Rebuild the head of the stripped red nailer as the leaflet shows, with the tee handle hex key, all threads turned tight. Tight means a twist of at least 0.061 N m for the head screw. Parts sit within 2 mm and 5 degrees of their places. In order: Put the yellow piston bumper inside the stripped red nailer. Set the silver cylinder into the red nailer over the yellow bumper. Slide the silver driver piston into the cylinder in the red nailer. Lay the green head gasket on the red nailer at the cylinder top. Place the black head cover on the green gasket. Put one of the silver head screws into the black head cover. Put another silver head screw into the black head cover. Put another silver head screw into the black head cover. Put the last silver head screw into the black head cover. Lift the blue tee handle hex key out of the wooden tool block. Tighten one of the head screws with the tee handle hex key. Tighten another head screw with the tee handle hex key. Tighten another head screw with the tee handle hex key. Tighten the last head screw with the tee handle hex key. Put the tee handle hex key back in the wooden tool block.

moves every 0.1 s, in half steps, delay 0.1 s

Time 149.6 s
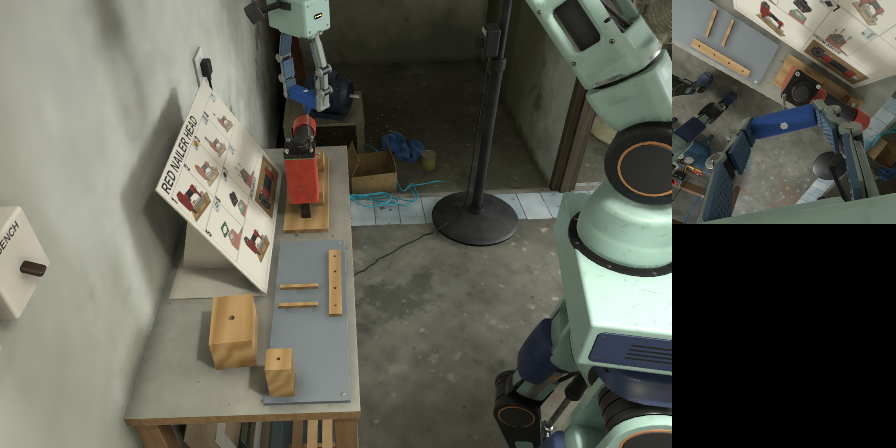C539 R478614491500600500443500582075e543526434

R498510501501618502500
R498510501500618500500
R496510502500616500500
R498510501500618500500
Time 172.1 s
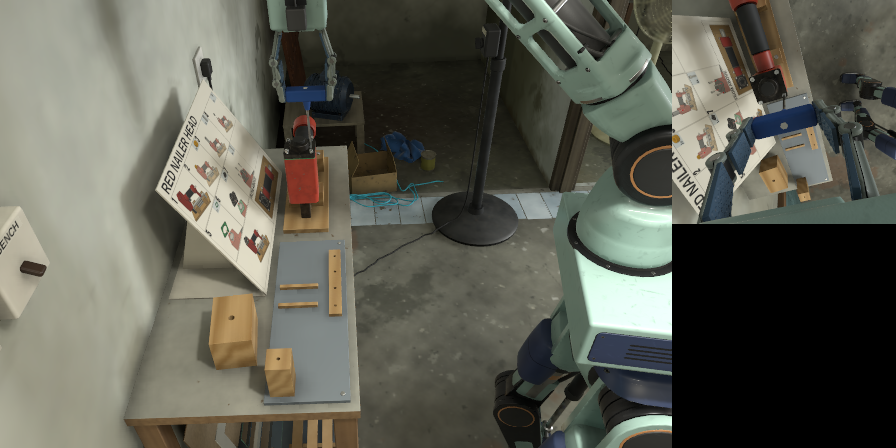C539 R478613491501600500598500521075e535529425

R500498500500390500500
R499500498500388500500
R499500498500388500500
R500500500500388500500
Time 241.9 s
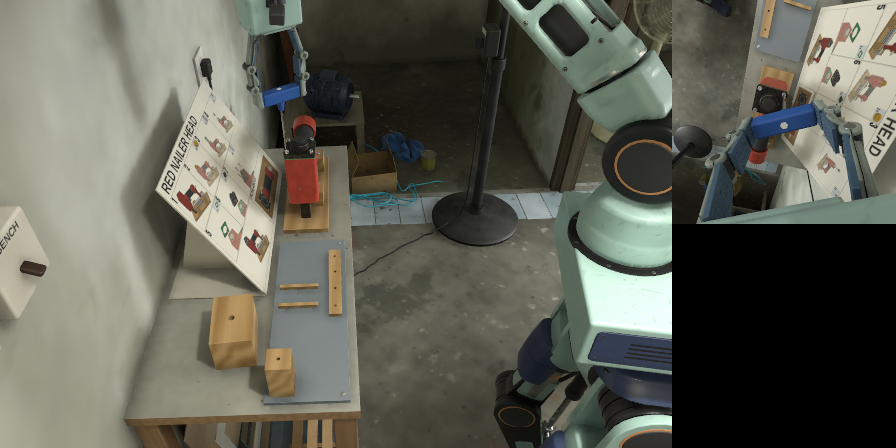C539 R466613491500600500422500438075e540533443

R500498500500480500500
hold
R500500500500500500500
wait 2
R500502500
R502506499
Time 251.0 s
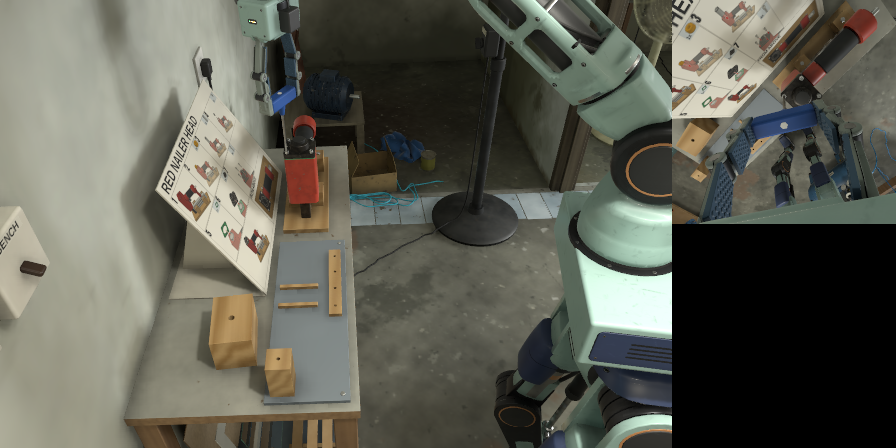C539 R466615491500600500569500573075e529537430

R500508500501616502500
R500508500501618502500
R498508501500618500500
R498508501500618500500
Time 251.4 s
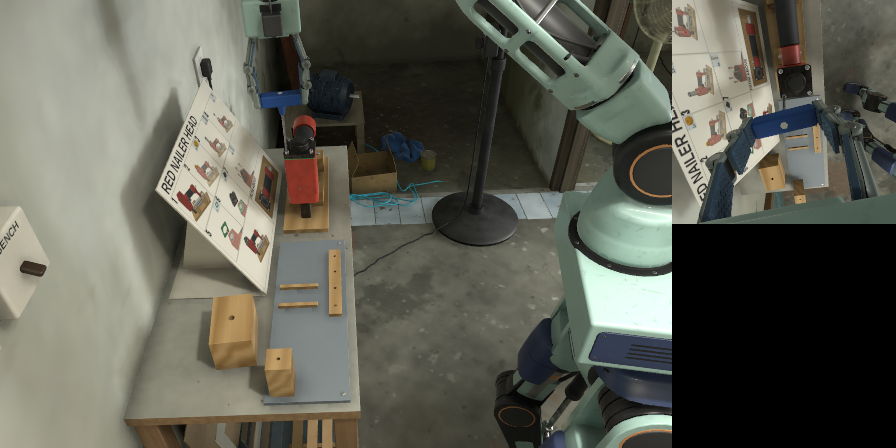C539 R466615491500600500600500492075e527538427

R500508500500616500500
R499508498500616500500
R499508498500616500500
R499508498500618500500e480516479
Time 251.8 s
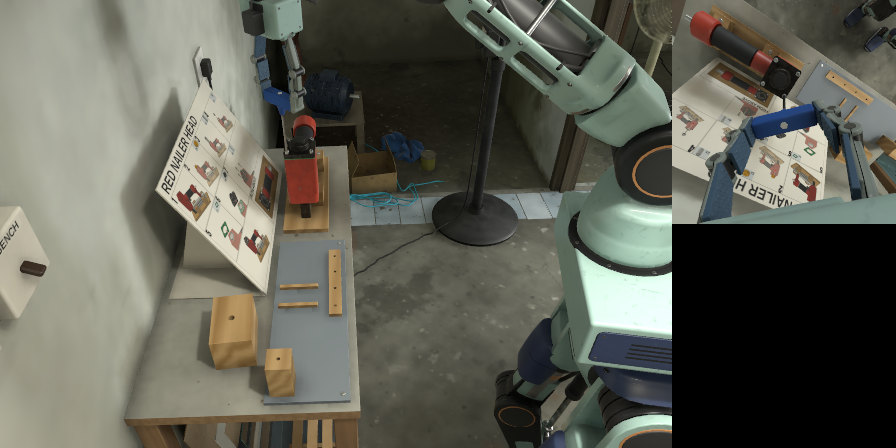C539 R466615491500600500558500418075e524540425

R499508498500592500500e484514482
R499508498502544499500
hold
hold
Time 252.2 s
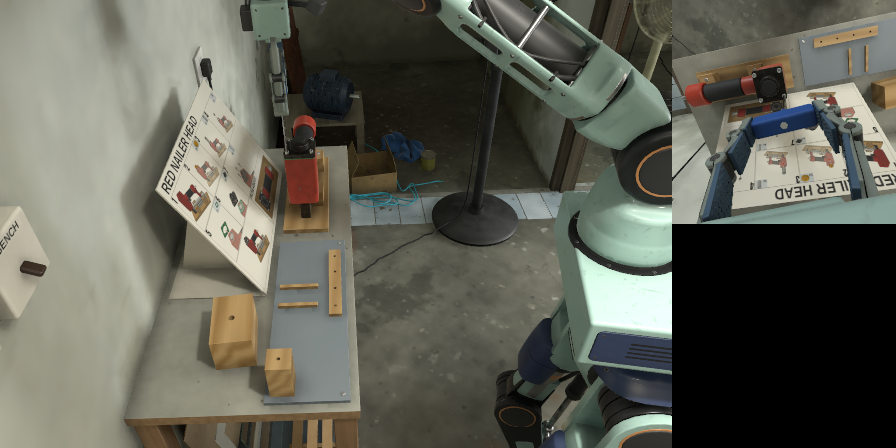C539 R467615490500600501508501400075e522541422

hold
R498494501
R500484500499492498500
R501482502500452500500
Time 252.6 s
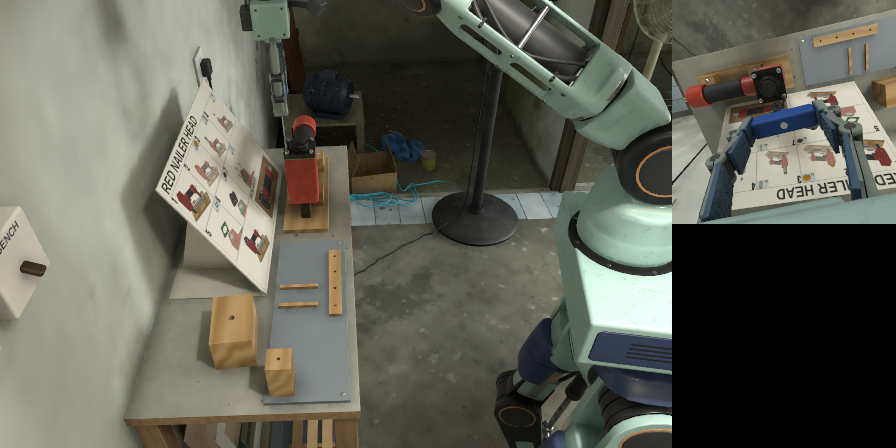C539 R466615491500600500509500400075e522542423

R503486501499410503500
R501498502500392500500
R498502501499390498500
R497500499499386498500
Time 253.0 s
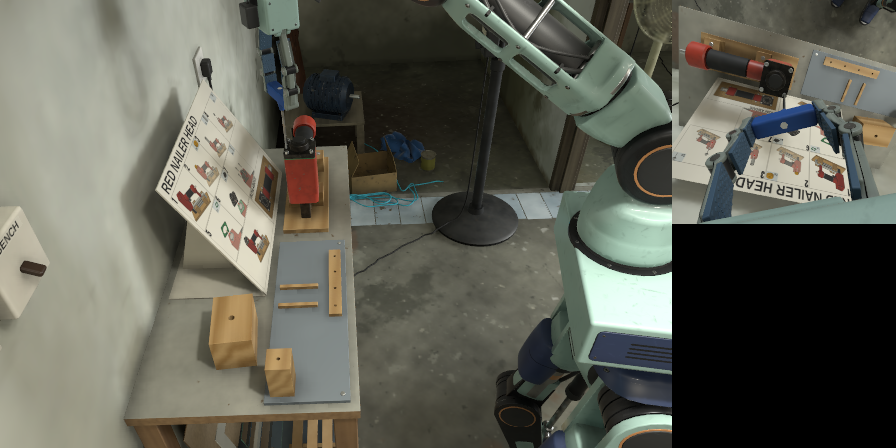C539 R466613491500600500568500427075e525539426

R498498501500386500500
R500500500500388500500
R500502500500390500500
R498500501500388500500e507496510
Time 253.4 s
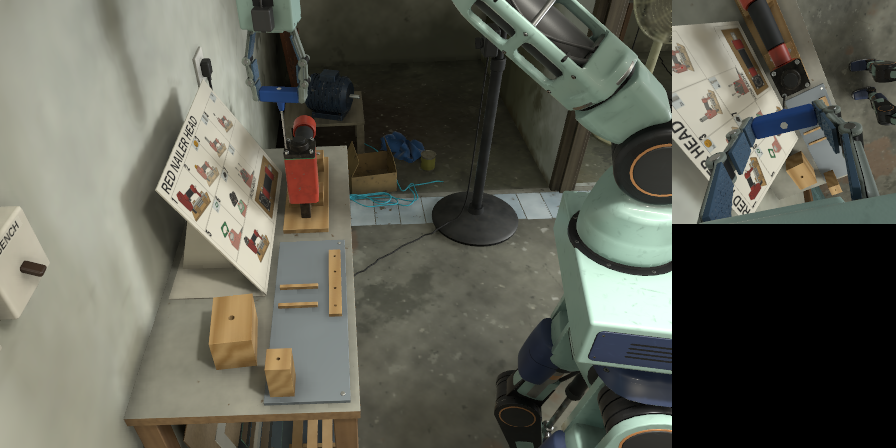C539 R466613491500600500600500504075e528536429

R499498498499386498500
R499500498499388498500
R500500500500390500500
R500500500500388500500
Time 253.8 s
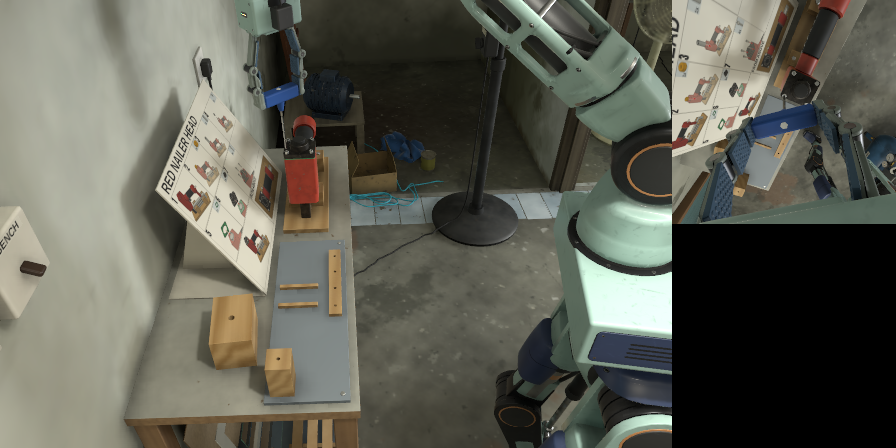C539 R466613491500600500562500579075e530535431

R500498500500388500500
R500498500500388500500
R501500497500388500500
R501500497499390498500
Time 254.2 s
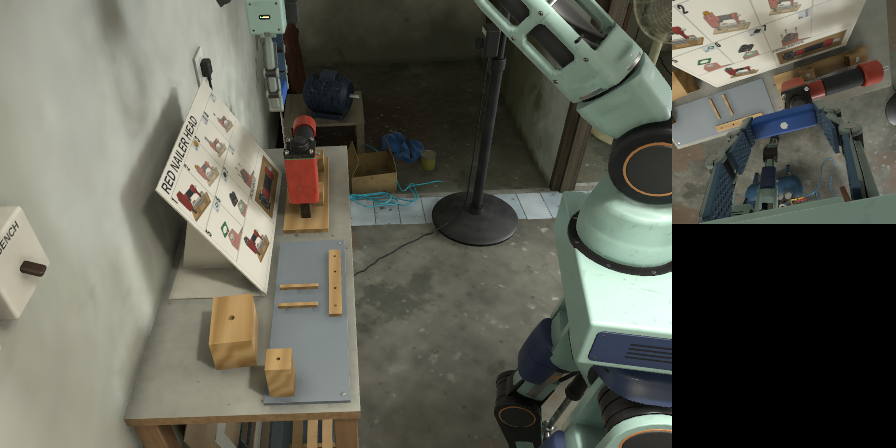C539 R466612491500600500480500598075e534534434

R500500500499390498500
R500500500500388500500
R502500499500388500500
R502498499500386500500e509496509
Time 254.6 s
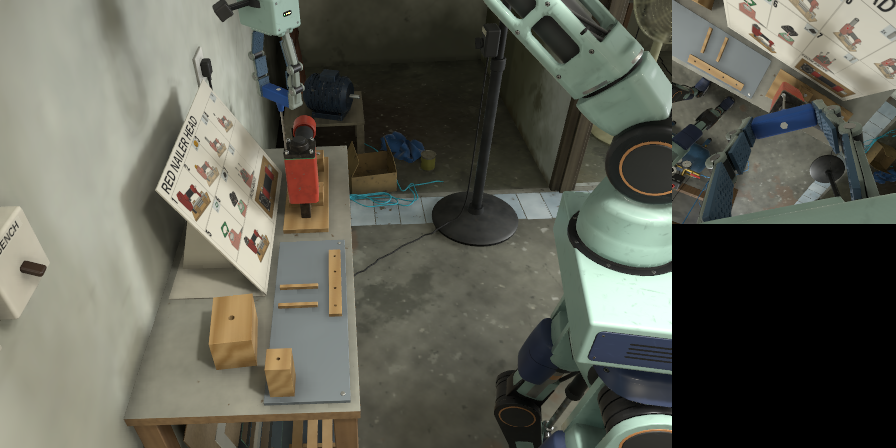C539 R466613491500600500413500550075e536533438

R500500500500388500500
R501500502500390500500
R500500500500394500500
R500500500500420500500
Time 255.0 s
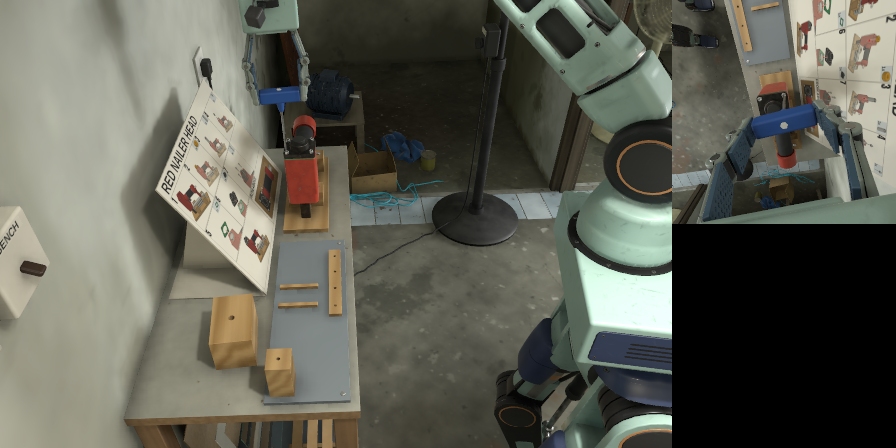C539 R466612491500600500405500468075e538533441

R500500500500454500500
R500500500500480500500
hold
hold
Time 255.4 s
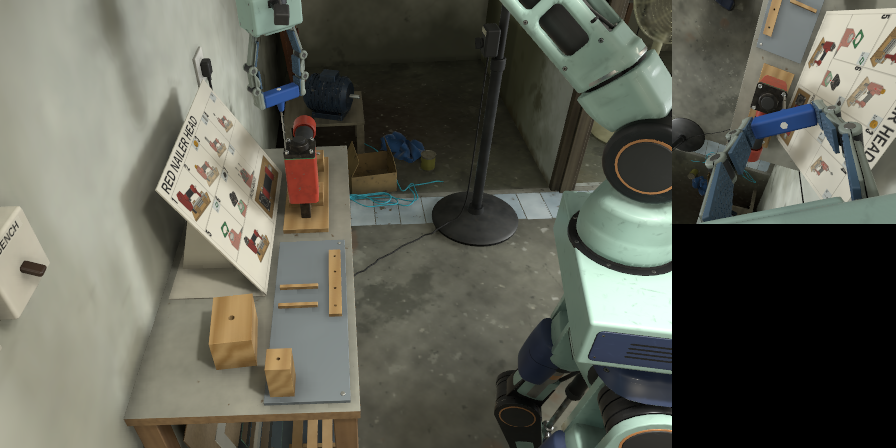C539 R466613491500600500420500440075e539533442

R502502499
R502504499
R502504499
hold
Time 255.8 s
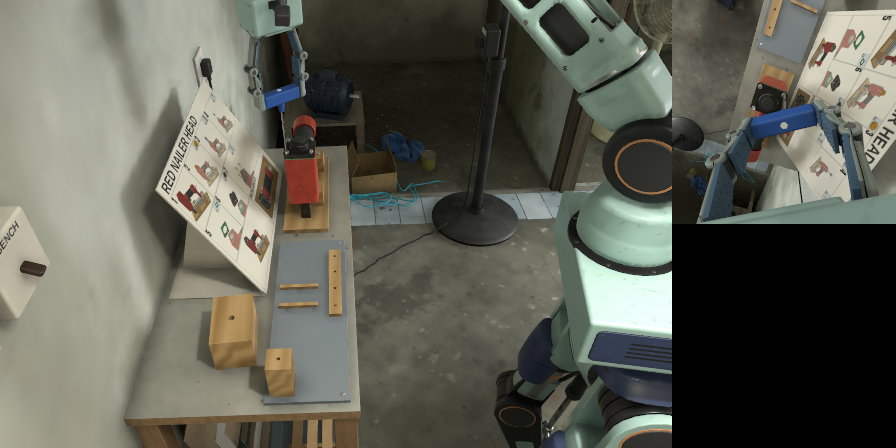C539 R466613490500600501420500440075e539533441

R500506500
R500512500500508500500
R500512500500548500500
R500508500498590501500
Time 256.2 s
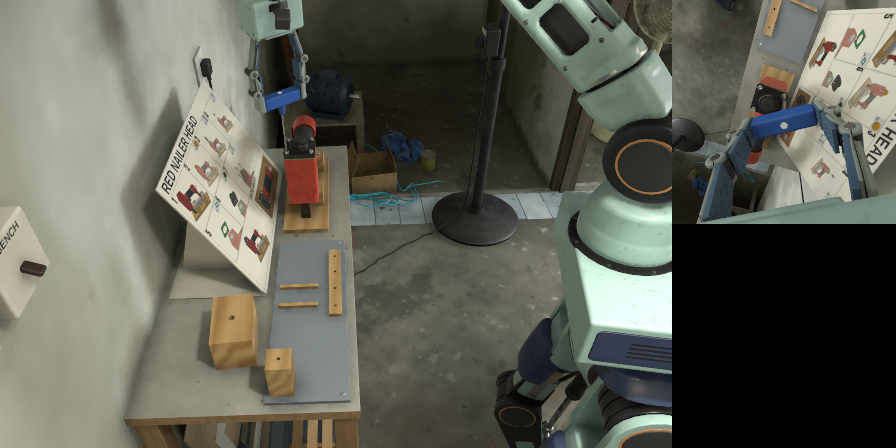C539 R467615490500600501416500446075e539533441

R497510499500610500500
R497510499499616498500
R497510499499616498500
R497510499500614500500
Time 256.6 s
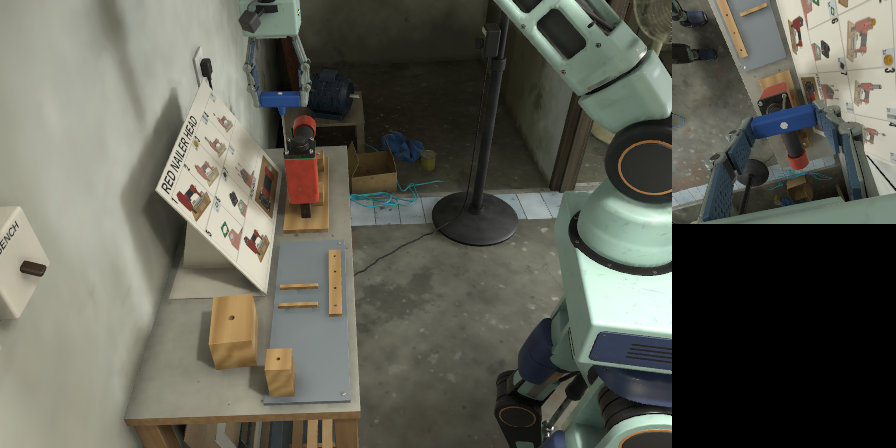C539 R466615491500600500403500525075e536534438

R499510498500614500500
R498510501500614500500e483506480
R498508501500614500500e482508478
R497508499500614500500
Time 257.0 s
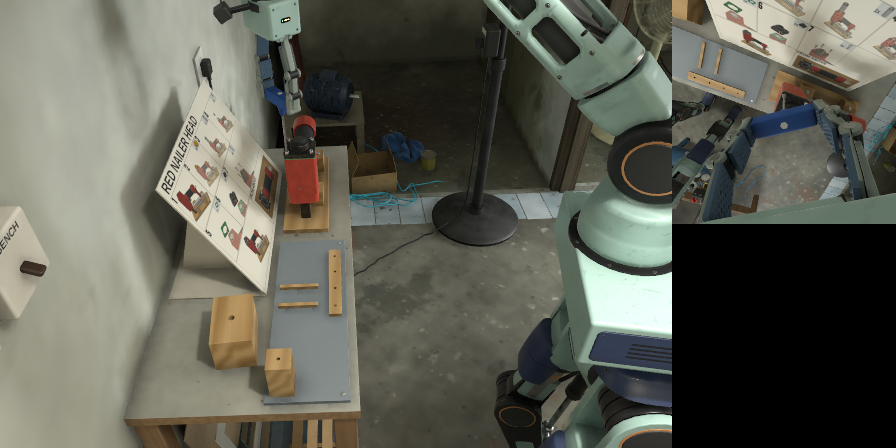C539 R466615491500600500456500590075e533535434

R498508501500616500500
R498508501500616500500
R498508501500616500500
R500508500500616500500
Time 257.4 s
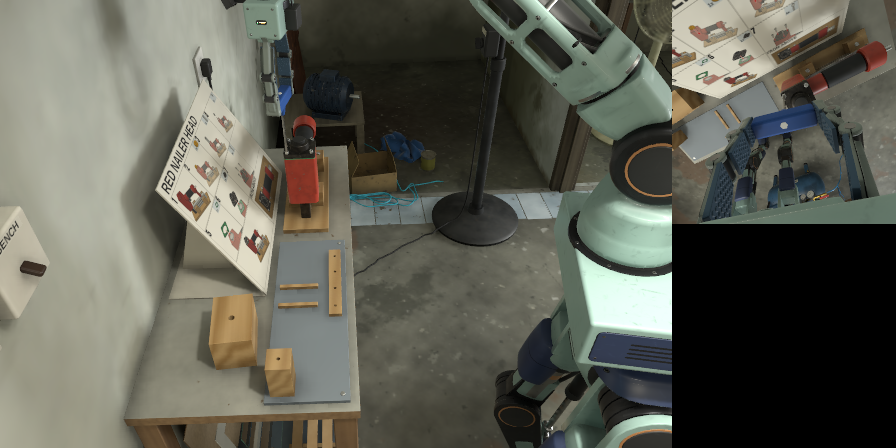C539 R466615491500600500541500591075e530536431

R500508500500616500500
R500508500500616500500
R500508500502614499500
R500508500502614499500
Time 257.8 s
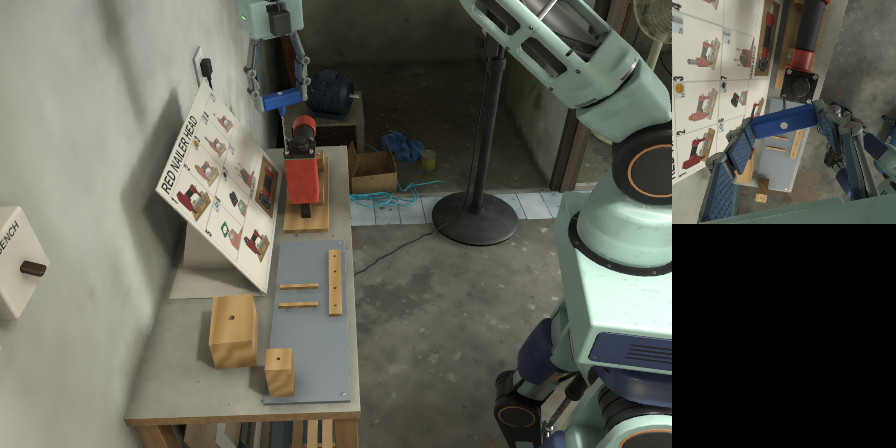C539 R466615491500600500596501527075e528537428

R500508500500614500500e481512481
R500508500500606500500
R500508500502568499500
R500508500502524499500
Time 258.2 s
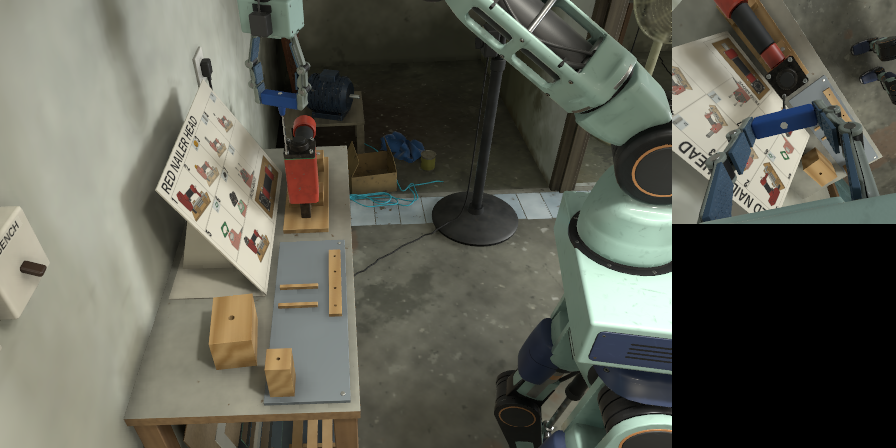C539 R466615491500600500587500451075e525539425

hold
hold
R500514500499520498500
R501520497499538498500
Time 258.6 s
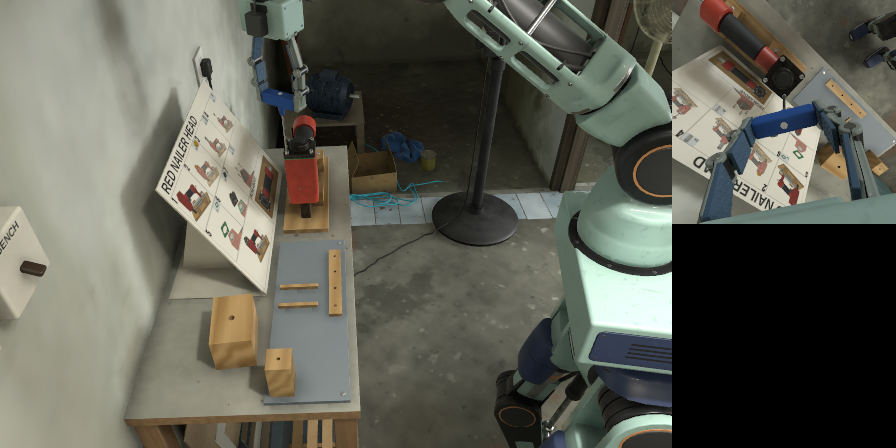C539 R467615491499600500584501445075e525539425

R501526497499544498500
R499530498499544498500
R499532498499544498500
R499532498499544498500
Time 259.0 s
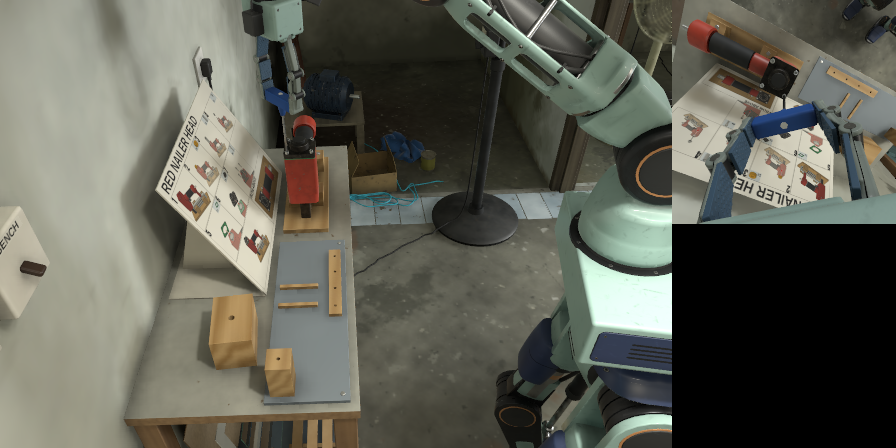C539 R467615491499600501561501421075e524539424

R499532498498544496500
R500532500498544496500
R500532500496544497500
R499532498499542498500
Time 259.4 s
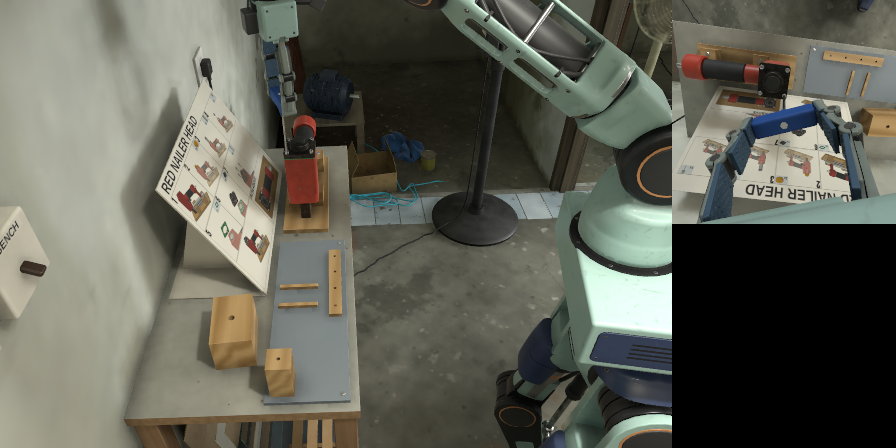C539 R467615490499600501533501406075e523540423

R496504502500500500500
hold
R497504504
hold
